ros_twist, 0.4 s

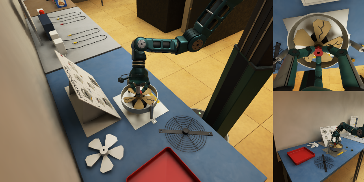R 525 137 105, 1 -1 -100, -14 -99 1, 23, tips 0 -20 152, 18 10 152, -17 10 152. Base. Camera 546 717 717, -1 -69 -72, -100 5 -4

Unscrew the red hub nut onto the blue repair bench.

twist: {linear: {x: -0.001, y: 0.000, z: 0.001}, angular: {x: 0.01, y: 0.00, z: 1.58}}
gripper: {position: 0.009}
thumb: {thumb_x: 0.000, thumb_y: 0.000, thumb_z: 0.000}
index: {index_x: 0.000, index_y: 0.002, index_z: -0.001}
middle: {middle_x: 0.000, middle_y: 0.000, middle_z: 0.000}
cmd_vel: {linear: {x: 0.000, y: 0.000}, angular: {z: 0.000}}
